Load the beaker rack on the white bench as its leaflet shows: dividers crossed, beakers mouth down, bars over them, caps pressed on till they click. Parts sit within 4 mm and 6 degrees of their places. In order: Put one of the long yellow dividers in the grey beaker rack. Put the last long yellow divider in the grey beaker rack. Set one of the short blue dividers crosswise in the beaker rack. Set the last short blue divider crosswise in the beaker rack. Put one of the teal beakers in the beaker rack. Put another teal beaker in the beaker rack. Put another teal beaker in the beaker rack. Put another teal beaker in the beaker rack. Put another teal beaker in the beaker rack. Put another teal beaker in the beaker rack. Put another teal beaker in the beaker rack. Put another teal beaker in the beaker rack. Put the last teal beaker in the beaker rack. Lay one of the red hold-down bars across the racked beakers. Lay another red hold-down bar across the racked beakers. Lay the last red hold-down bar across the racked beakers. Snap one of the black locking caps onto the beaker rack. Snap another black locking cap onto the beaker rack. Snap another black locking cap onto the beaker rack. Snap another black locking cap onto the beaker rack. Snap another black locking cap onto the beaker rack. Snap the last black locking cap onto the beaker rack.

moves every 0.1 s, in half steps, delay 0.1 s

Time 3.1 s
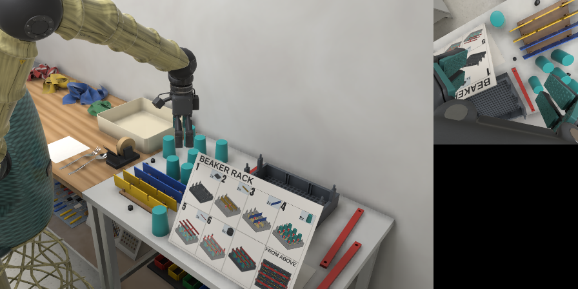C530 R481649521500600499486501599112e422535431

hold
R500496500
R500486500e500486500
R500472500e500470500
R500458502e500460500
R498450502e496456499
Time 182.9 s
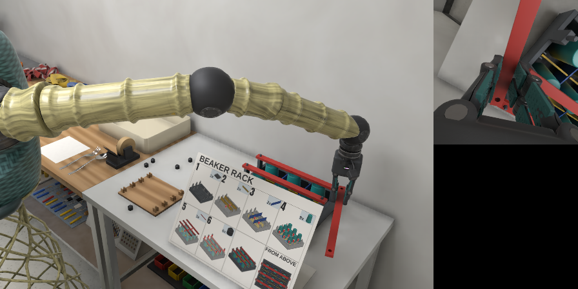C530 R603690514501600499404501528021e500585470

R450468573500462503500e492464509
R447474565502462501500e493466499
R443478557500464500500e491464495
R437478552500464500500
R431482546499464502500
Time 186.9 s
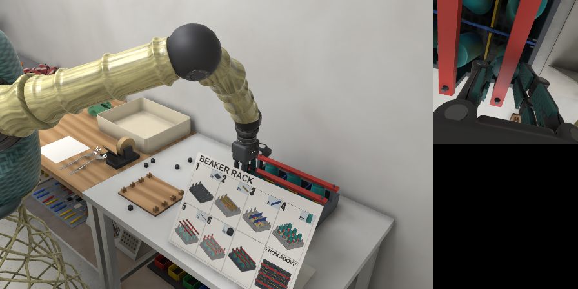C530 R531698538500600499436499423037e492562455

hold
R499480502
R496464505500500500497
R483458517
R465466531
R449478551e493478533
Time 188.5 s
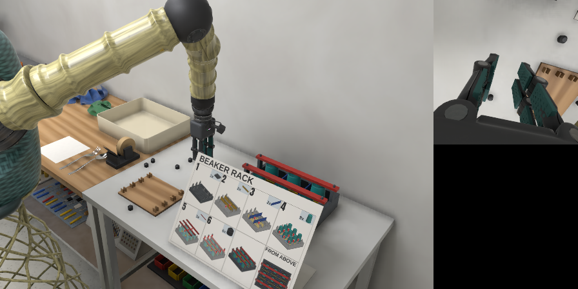C530 R490699576501600499436499423034e486553497

R433536566e484516586
R434540562e482520585
R439540559e482524579
R451538545e484524565
R466534531e488522548
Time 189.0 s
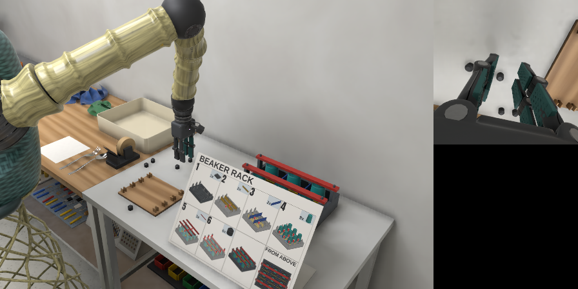C530 R473709594501600499436499423034e481558520

R480526517
R492516509
R497508503500502500500
hold
hold
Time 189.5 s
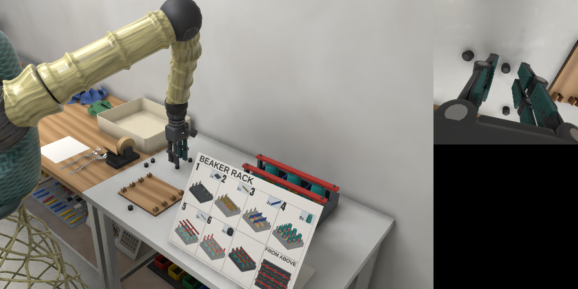C530 R469715597500600499436499423034e480561525

hold
hold
hold
R501502498
hold
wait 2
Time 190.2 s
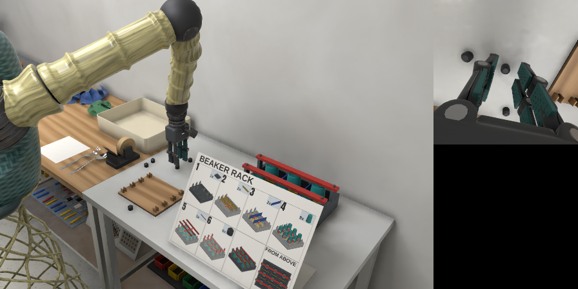C530 R469715597500600499436500423034e480561525

R495514503
R492528503
R493532502
R496528502
R500520500
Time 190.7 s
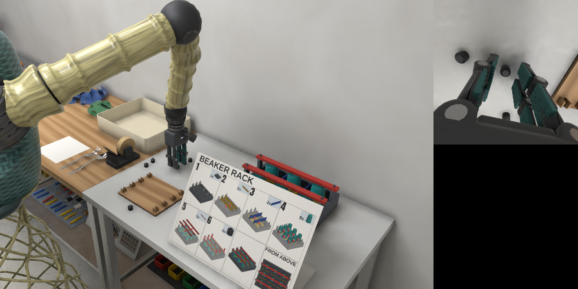C530 R468721597500600499436499423034e480565529

R500512500
hold
hold
hold
R500500500500500500465
R500500500
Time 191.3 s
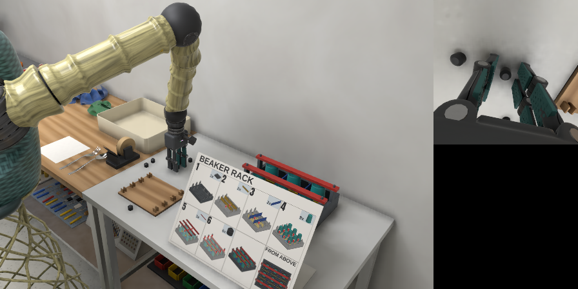C530 R468723597500600499436500423034e480566529

hold
hold
hold
hold
hold
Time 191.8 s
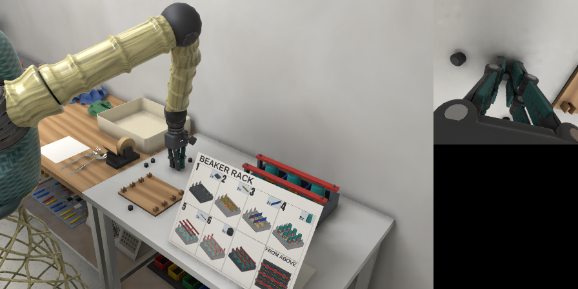C530 R468723597500600499436499423013e480566529

hold
R500482500e503490487
R503462497e504476474
R516446485e507466458
R530442468e512462439
R546444455e518464423
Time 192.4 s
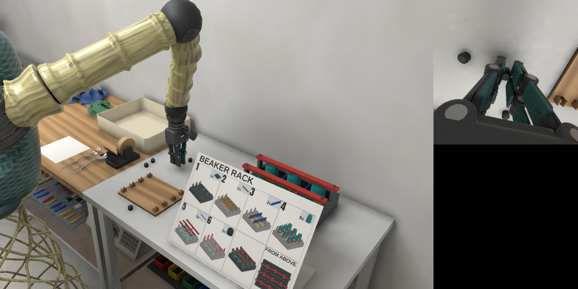C530 R470714595501600499436500423013e481559521

R557450443e520470415
R562456437e521476410
R565460437e519482411
R566466435e516486414
R569468435e513490414
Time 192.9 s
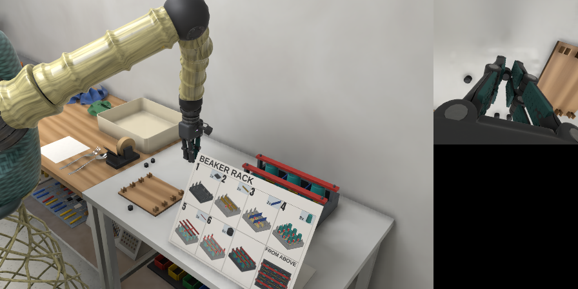C530 R487701579500600499436500423013e487553496

R567470434e512492415
R567472434e509496418
R567474434e507498421
R567478434e504502425
R567478437e503502429
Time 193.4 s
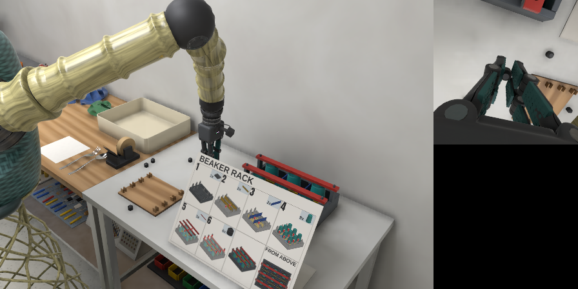C530 R506694561500600499436499423013e489553473

R562480440e502504436
R550484451e499504449
R538488464
R524492475
R515494486
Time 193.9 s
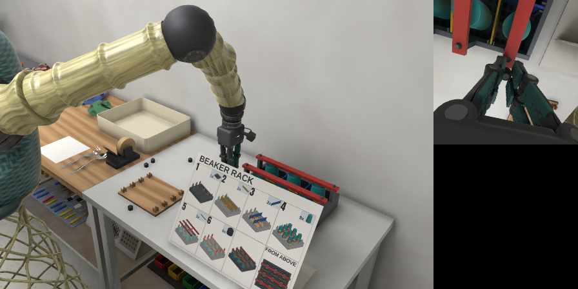C530 R520689547500600499436499423013e489554460

hold
R501500498
R500500500
hold
hold
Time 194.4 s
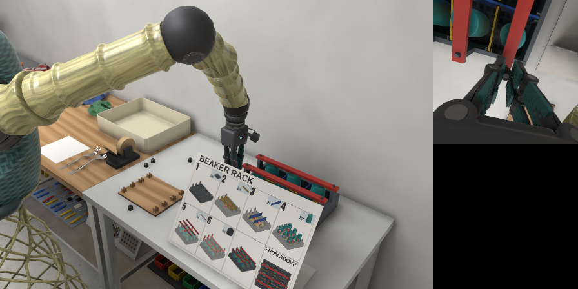C530 R521689546500600499436499423013e489554459

hold
hold
R497498503
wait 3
R500510500
R500518500
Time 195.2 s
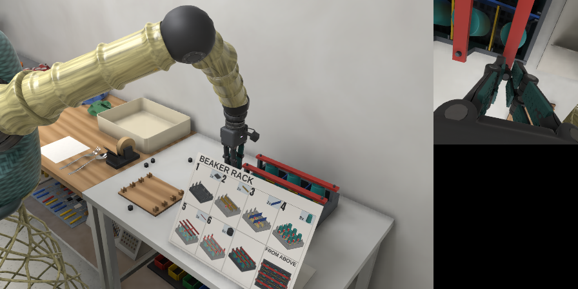C530 R521689546500600499436499423013e490554460

R499520502
R499518502
R498516499
R498516499
R499516502
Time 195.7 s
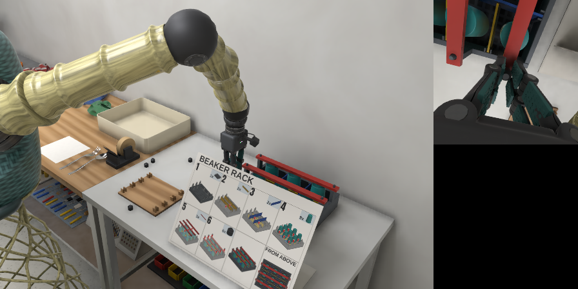C530 R521695546500600499436499423013e491556462

R499514502
R499512502
hold
hold
R500504500e504508493
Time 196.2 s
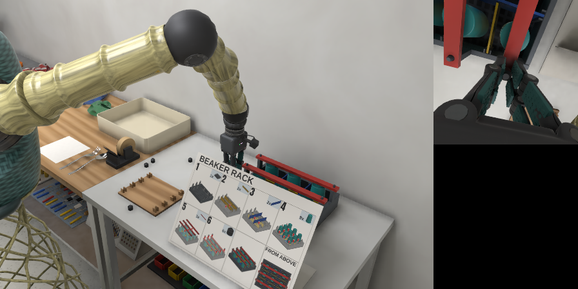C530 R521695546500600499436499423013e491557463

R499496502
R499494502
R499494502
hold
hold
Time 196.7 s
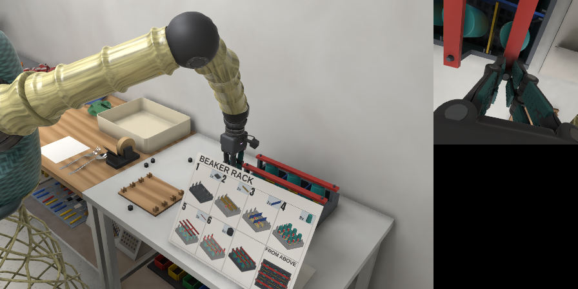C530 R521695546500600499436499423013e491557462

R499494502500500500521
hold
hold
hold
hold
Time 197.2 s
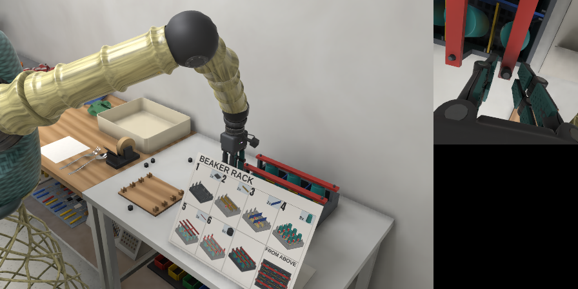C530 R521695546500600499436499423034e491557462

hold
hold
R499480502
R497460503
R488454516
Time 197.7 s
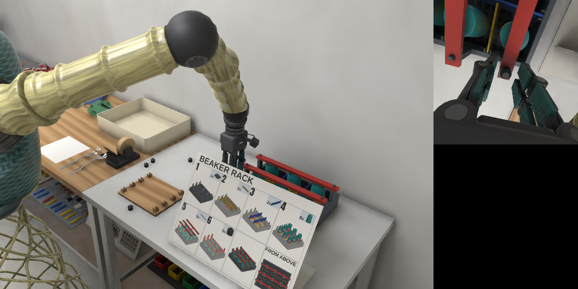C530 R521692546500600499436499423034e490554461

R476462534
R462478562e495486543
R450494583
R444512589
R443520591e500504589
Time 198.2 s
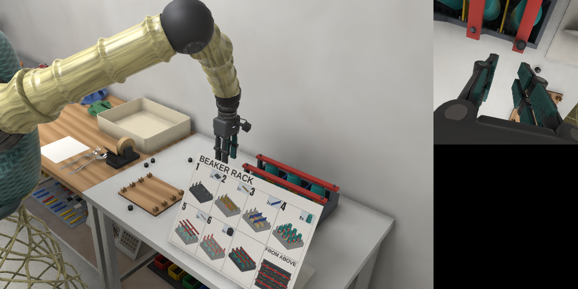C530 R512686561500600498436499423034e488550475

R442526590e500512587
R443530588
R446536588
R446538588503500500500
R447542584e491528584
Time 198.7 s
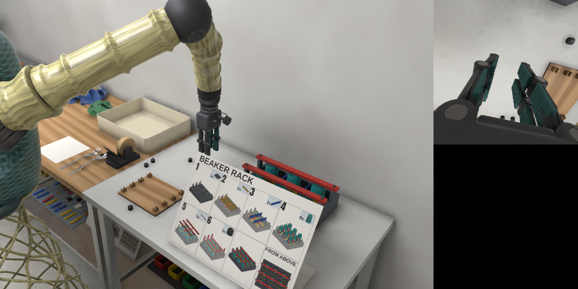C530 R497695585500600498436499423034e486554501

R448546582e490536586
R451550579e485538588
R453552573e483538581
R462550560
R473544540
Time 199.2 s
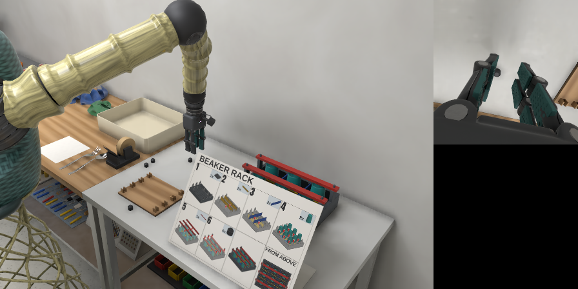C530 R483708607500600499436499423034e482565524

R487532521
R495522509
R497510503
hold
hold
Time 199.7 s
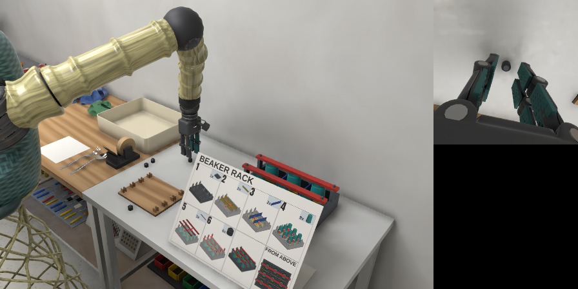C530 R480715611500600499436500423034e481569529

hold
hold
R500500500
hold
R501502498
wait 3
